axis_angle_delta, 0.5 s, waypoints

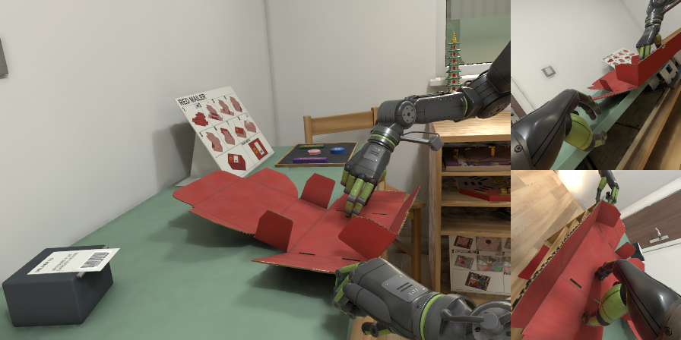R 443 -103 797, 35 -5 -94, 20 98 2, 73, tips 12 5 125, 21 95 125, 6 91 125, -10 41 62, -22 40 56. L 401 282 791, 51 -44 -74, -60 43 -67, 30, tips 15 -23 124, 24 -69 125, 7 -66 124, -10 -40 66, -22 -39 60. Base. Camera 328 802 1132, 35 -90 -25, -94 -34 -10

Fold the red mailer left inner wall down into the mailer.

right position: -0.2 -0.5 -1.5; rotation: -0.77 0.63 -0.10 1.6; gripper: 7.3; thumb: 0.3 -0.2 0.0; index: 0.3 -0.4 0.1; middle: 0.0 0.0 0.0; ring: 0.0 0.0 0.2; little: 0.1 0.0 0.2
left position: 1.8 -2.3 5.3; rotation: -0.03 -0.04 -1.00 19.2; gripper: 2.8; thumb: 0.0 -0.3 0.0; index: 0.0 0.0 0.0; middle: 0.0 -0.3 0.1; ring: 0.0 0.0 0.0; little: 0.0 0.1 0.0
base: 0.0 0.0 0.0
